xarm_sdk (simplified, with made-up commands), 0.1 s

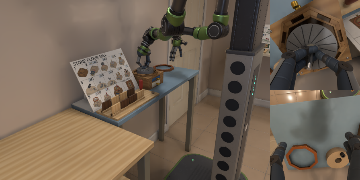R 434 -356 963, 0 1 -100, 0 100 1, 126, tips 0 -75 145, 12 75 146, -12 74 146. L 528 -51 947, 1 -2 -100, 49 87 -2, 0, tips 0 8 142, 12 -2 142, -12 -2 142. Base. Camera -345 1155 1387, 58 -72 -38, -79 -61 -3
right.set_servo_cartesian([433.7, -355.6, 963.0, 179.6, 0.1, 179.7])
right.set_gripper_position(850)
right.move_thumb(0.0, -75.4, 145.0)
right.move_index(11.5, 74.5, 146.2)
right.move_middle(-11.5, 74.1, 146.3)
left.set_servo_cartesian([528.3, -51.1, 946.7, -179.0, 1.0, 150.4])
left.set_gripper_position(0)
left.move_thumb(0.0, 8.3, 142.0)
left.move_index(11.5, -1.6, 142.2)
left.move_middle(-11.5, -1.8, 142.4)
base.move(0.0, 0.0, 0.0)

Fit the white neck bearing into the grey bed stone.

right.set_servo_cartesian([435.7, -356.6, 962.1, 179.6, 0.0, 179.7])
right.move_middle(-11.5, 74.0, 146.4)
left.set_servo_cartesian([525.4, -54.2, 941.5, -178.1, 0.3, 150.1])
left.move_thumb(0.0, 0.7, 140.5)
left.move_index(11.5, -0.6, 142.5)
left.move_middle(-11.5, -1.8, 142.8)
base.move(-0.1, -0.2, 0.0)
